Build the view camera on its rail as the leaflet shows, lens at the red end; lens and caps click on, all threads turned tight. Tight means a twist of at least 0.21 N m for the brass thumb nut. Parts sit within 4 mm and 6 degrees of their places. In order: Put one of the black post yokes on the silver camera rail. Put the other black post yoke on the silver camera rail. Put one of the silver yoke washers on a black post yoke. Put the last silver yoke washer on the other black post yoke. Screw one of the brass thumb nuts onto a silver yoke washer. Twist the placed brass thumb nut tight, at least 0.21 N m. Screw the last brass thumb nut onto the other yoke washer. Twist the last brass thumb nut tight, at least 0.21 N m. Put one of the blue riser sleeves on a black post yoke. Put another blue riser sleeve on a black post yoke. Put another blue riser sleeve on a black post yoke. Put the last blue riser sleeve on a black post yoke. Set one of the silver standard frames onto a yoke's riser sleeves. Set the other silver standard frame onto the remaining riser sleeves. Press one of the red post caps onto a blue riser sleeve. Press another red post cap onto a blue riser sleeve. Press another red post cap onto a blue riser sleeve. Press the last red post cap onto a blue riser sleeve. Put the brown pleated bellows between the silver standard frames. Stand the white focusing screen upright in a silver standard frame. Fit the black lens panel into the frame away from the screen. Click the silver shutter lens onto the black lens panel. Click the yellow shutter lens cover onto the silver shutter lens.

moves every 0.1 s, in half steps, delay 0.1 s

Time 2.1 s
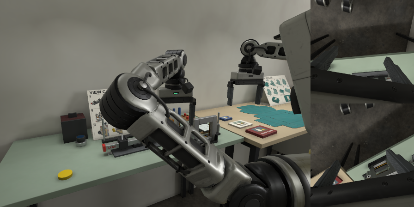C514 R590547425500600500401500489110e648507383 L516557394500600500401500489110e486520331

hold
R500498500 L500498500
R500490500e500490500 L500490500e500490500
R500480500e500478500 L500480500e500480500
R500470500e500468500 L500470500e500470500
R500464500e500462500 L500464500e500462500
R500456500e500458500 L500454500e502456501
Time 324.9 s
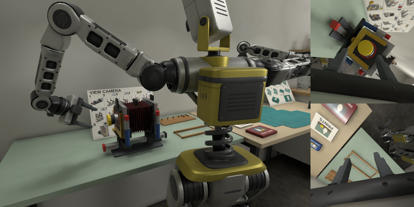C514 R617543491500600500486500401054e674509453 L432562435557556560520420556067e438471392

L496490494
hold
hold
hold
hold
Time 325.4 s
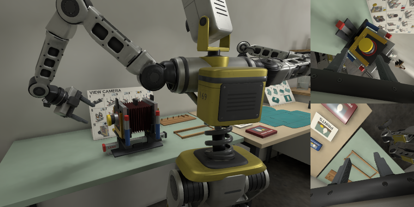C514 R617543491500600500486500401054e674509453 L431558433554563556526425561067e443465394

hold
hold
hold
hold
hold
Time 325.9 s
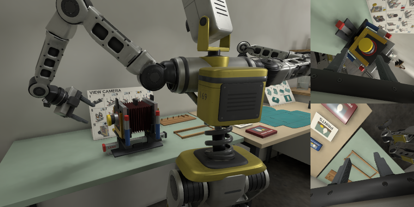C514 R617543491500600500486500401054e674509453 L431558433554563556526425561067e443465394

hold
hold
hold
hold
hold
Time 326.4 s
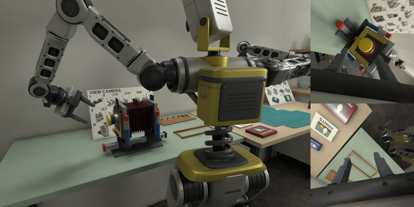C514 R617543491500600500486500401054e674509453 L431558433554563556526425561067e443465394

done
